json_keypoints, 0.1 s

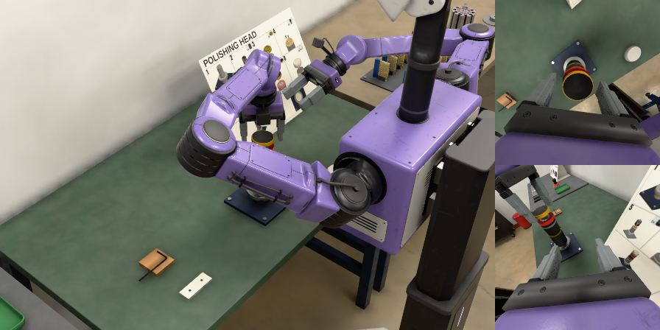R 429 -130 205, 27 86 -43, 93 -35 -10, 65. L 393 68 214, 6 -13 -99, -73 -68 5, 78. Base. Camera -400 1154 1215, 47 -61 -63, -79 -62 1
{"right": {"points": [395.8, -233.2, 256.2, 388.8, -115.2, 208.7, 468.6, -144.8, 200.5]}, "left": {"points": [385.8, 83.4, 332.2, 357.8, 34.1, 215.7, 428.8, 101.0, 211.3]}, "base": [0.0, 0.0, 0.000]}

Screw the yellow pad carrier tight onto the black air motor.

{"right": {"points": [407.9, -182.5, 210.7, 370.2, -62.2, 182.9, 464.9, -71.9, 176.0]}, "left": {"points": [391.7, 69.2, 334.5, 378.4, 21.5, 214.8, 406.1, 115.1, 214.2]}, "base": [0.1, 0.0, 0.000]}
